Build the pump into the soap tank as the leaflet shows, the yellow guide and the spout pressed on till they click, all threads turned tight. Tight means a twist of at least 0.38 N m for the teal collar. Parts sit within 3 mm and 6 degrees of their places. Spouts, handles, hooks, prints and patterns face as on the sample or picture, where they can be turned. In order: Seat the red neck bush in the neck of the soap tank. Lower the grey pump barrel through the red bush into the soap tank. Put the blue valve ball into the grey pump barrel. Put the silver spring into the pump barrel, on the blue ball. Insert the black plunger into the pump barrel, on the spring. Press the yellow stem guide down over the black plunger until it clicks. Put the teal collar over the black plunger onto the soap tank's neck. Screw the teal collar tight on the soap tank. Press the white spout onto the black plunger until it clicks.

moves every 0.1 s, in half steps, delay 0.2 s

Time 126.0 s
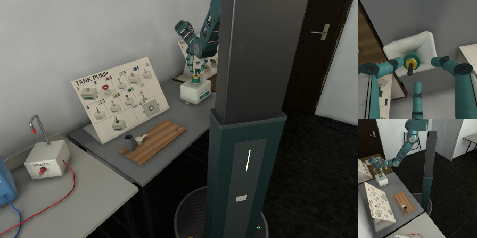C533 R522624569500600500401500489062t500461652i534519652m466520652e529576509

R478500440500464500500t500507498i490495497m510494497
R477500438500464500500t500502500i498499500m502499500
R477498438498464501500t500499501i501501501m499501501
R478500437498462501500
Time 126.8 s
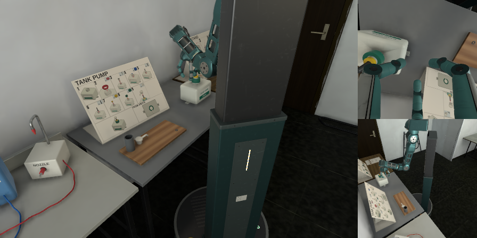C533 R512623542500600500422500437053t500465653i530517652m470518653e534588482

R470500433498462501500
R465500429498462501500
R460500425498464501500
R454498420498464501500
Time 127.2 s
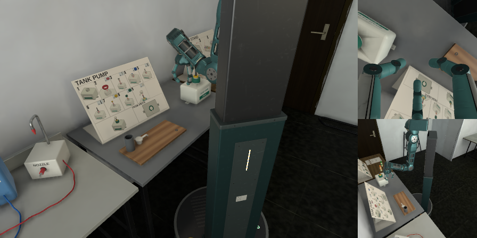C533 R504623526500600500446500416053t500465653i530517652m469518653e540590470

R448498415498464501500
R441500415498466501500
R436500415498470501500
R432500416498474501500
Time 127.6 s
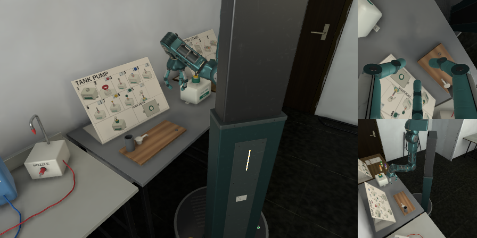C533 R493623507500600500470500405053t500465653i530517652m469518653e543591466

R427500419498476501500
R423498424498480501500
R421498426498484501500
R420500427498486501500
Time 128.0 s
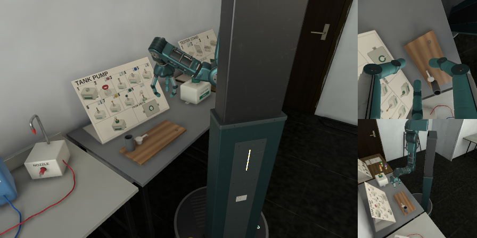C533 R478623490500600500488500401053t500465653i530517652m469518653e536590465

R420502427498486501500
R426516432
R433534439
R445558448498508501500
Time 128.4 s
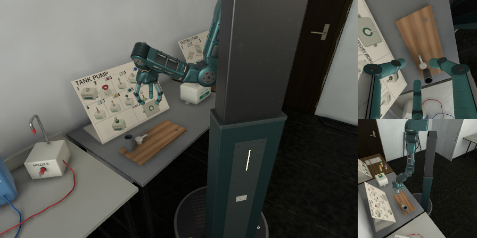C533 R461624474501600500497500400053t500465653i530517652m469518653e523587462

R457578459498516501500
R469592473498522501500
R480598482498524501500
R490590490501524502500
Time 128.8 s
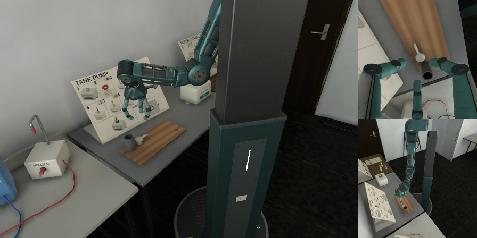C533 R451640465501600499487500401053t500465653i530517652m469518653e513584459

R497576495501522502500
R499552498498516501500
R500530500498508501500
R501514502500504500500
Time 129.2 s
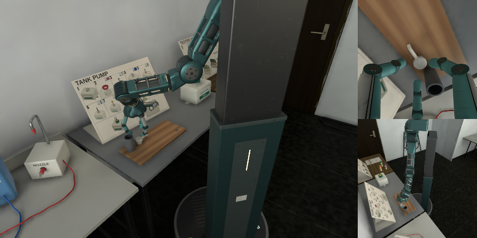C533 R449657463500600499472499404053t500465653i530517652m469518653e507581457

hold
hold
hold
R499504496500498500500
R499510491500496500500
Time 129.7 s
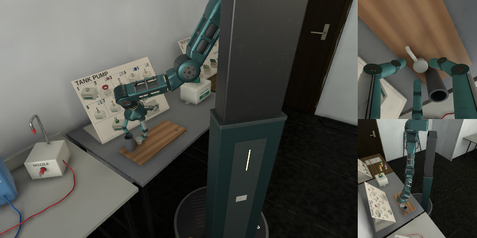C533 R449659463500600499470499405053t500465653i530517652m469518653e506580457

R498516490501496502500
R498520490503496500500
R498518494
R499514498
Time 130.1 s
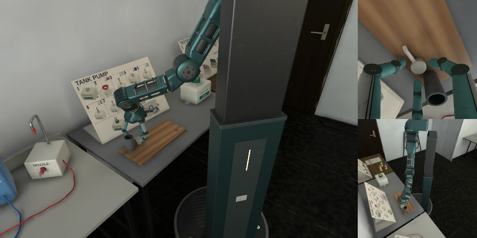C533 R449662461500600500473500404053t500465653i530517652m469518653e504579456

hold
hold
R501500502
Rt500504500i498499500m503498500
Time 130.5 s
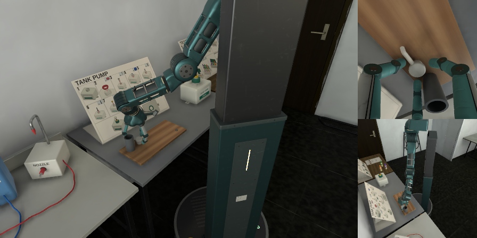C533 R449664461500600500473500404053t500465653i530517652m469518653e503578455

Rt500509500i493496500m508495500
Rt500513500i490494500m511494500
Rt500511500i490494500m510494500
Ri495497500m505497500
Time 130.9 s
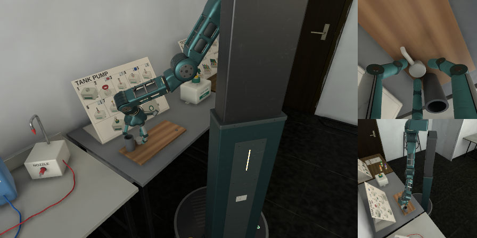C533 R449664461500600500473500404043t500471653i527515653m474515653e503578455

Rt500502499i498499499m502499499
Rt500511495i487492494m514492493
Rt500518491i477487487m523487486
Rt500519490i476486486m524486485
Rm524486486
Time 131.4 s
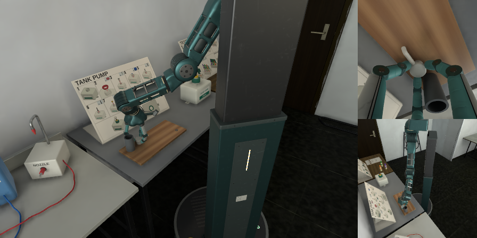C533 R449664461500600500473500404030t500478653i521512653m480512653e503578455

Rt500520490i475485485m525486485
Rt500522489i472484483m527484483
Ri471484482m528484482
R500498500t500526486i467481478m532482478
R501492504t500529483i464479473m536480473
R503482508m536479473
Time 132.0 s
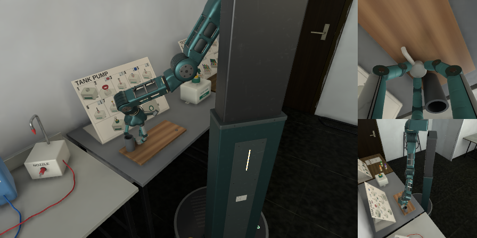C533 R449664461500600500473500404029t500479652i521512652m480511652e503578455

R506474513i463479472
R508470519500502500500t500529483
R519472531500508500500
R529474545500512500500
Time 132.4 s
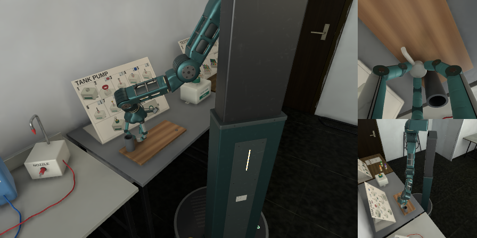C533 R450660463500600500473500404028t500479652i521512652m480511652e507581457

R543474565500518500500
R552470578500522500500
R556470583500522500500
R557470585500522500500
